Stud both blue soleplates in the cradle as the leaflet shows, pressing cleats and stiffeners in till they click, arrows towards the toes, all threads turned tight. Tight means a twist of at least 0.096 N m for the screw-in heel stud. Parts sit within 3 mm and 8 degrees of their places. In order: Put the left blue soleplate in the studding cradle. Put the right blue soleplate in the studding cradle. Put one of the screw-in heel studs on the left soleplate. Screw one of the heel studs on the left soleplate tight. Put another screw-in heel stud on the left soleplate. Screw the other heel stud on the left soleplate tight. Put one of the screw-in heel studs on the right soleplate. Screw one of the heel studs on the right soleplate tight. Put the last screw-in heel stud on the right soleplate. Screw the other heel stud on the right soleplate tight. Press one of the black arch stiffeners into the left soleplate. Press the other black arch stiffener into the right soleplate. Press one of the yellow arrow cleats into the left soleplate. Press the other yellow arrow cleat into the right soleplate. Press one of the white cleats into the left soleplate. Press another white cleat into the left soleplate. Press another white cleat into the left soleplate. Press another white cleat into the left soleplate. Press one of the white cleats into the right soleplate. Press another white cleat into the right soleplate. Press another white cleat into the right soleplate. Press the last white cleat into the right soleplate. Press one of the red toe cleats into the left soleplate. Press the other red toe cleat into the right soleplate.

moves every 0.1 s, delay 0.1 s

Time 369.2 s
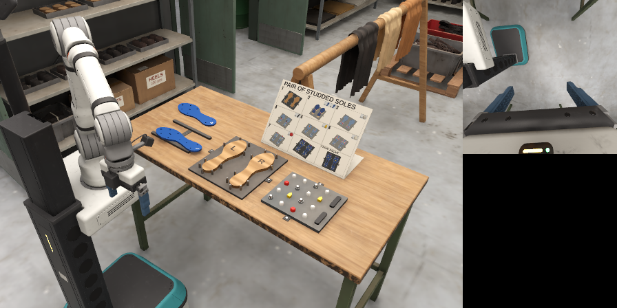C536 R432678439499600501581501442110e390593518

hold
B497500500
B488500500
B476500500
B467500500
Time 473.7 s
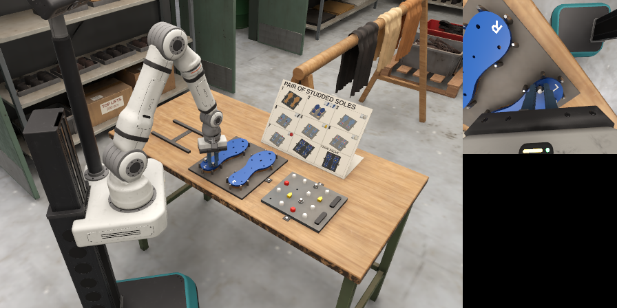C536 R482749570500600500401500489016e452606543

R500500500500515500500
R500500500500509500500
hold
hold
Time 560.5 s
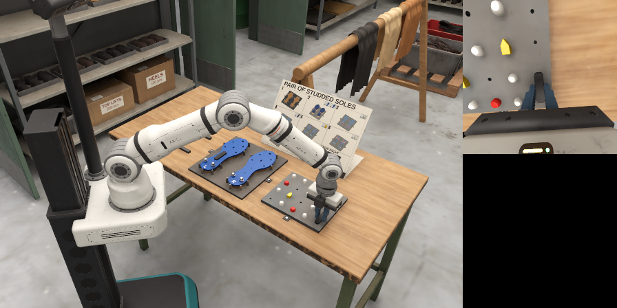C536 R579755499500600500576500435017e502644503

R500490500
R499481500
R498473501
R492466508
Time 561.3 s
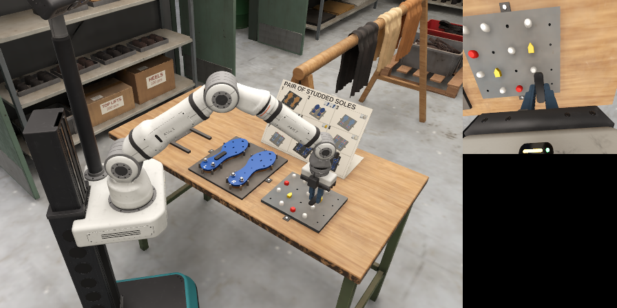C536 R571737507500600500576499435017e493630507

R452497547
R452498547501501501500
R452498547
R453498548
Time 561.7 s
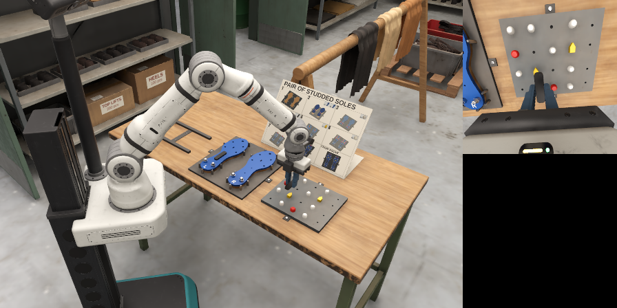C536 R550736529500600500575500434017e479617518

R453498548
R453497547
R453497546
R457498543
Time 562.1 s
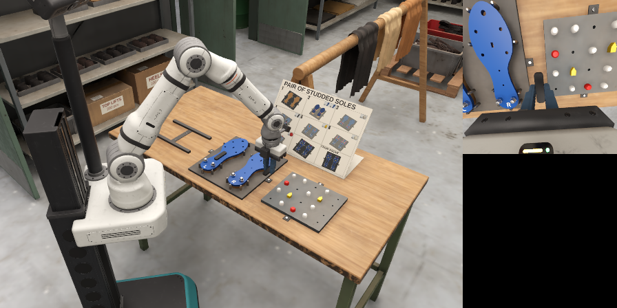C536 R532735548500600500575500434017e469610527

R462500538
R470503531
R477505523
R487507513
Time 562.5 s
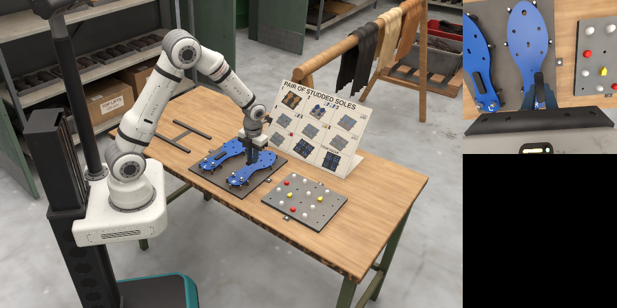C536 R519736561500600500575500434017e463608533

R495507506
R499505501
hold
hold
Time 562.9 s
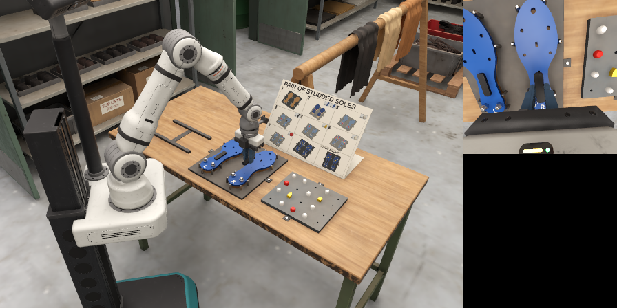C536 R517738563500600500575500434017e463609534

hold
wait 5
R499505500
R499511500
R499515500
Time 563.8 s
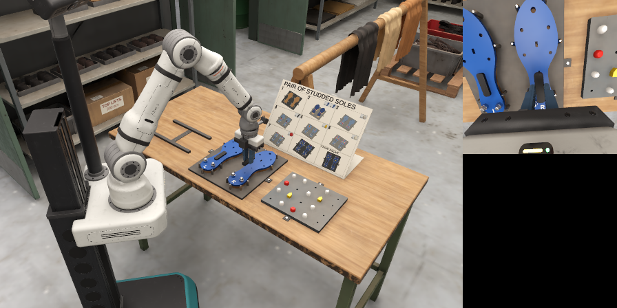C536 R517740563500600500575500434017e464609534

R500515500
R500513499
R500511500
R500510500
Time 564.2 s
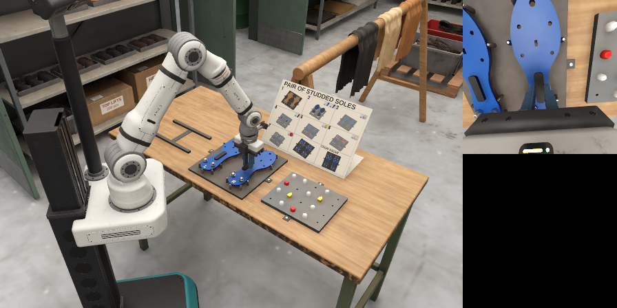C536 R517745562500600500575500434017e467612536

R500510500
R500508500
R500507500
R500506500
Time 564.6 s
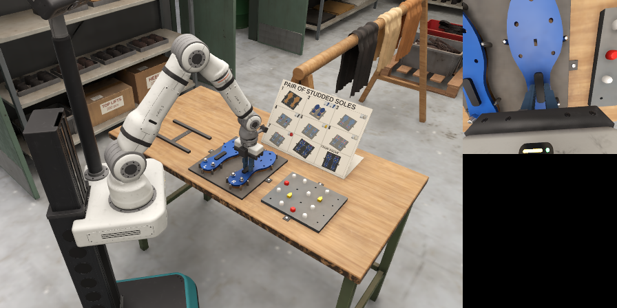C536 R517748562500600500575500434017e469613537

R500507500
R500507500
R500510500
R500511500
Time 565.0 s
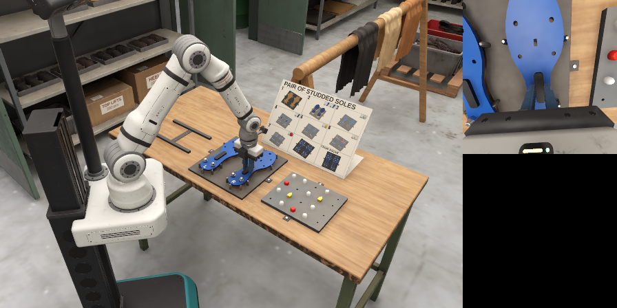C536 R517750562500600500575500434017e470614538

R500510500
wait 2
R500505500
R500501500500500500510
R500501500500500500508
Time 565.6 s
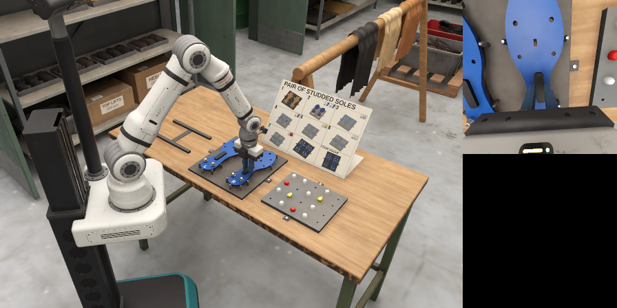C536 R517750562500600500575500434017e470615538

hold
hold
R500498500
R500491500
